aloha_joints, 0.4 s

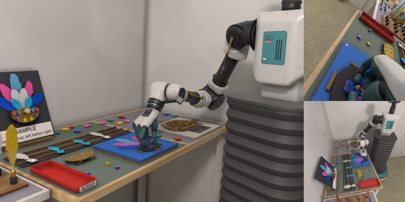R joints -13 33 125 34 -67 3, 377 -287 24, -1 6 -100, 96 29 1, 9, tips 17 30 107, 19 62 109, 7 45 62, -10 43 56, -22 42 51. Torso joints 356. Base. Camera 1001 610 391, -57 -80 -18, -82 57 4
[-0.235, 0.574, 2.176, 0.596, -1.165, 0.050, 0.09, 0.017, 0.030, 0.107, 0.019, 0.062, 0.109, 0.007, 0.045, 0.062, -0.010, 0.043, 0.056, -0.022, 0.042, 0.051, 0.356, 0.000, 0.000, 0.000]

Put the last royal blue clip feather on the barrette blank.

[-0.236, 0.590, 2.189, 0.602, -1.170, 0.065, 0.17, 0.017, 0.024, 0.108, 0.018, 0.067, 0.109, 0.007, 0.045, 0.062, -0.011, 0.042, 0.056, -0.022, 0.042, 0.051, 0.356, 0.000, 0.000, 0.000]
